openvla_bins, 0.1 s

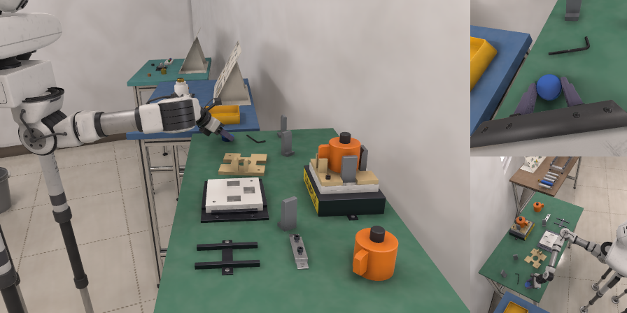R -32 -81 1515, 65 45 62, 52 33 -79, 47. Base. Camera 559, -4 -91 -41

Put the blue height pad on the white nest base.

128 122 123 128 128 128 86 128 128 128
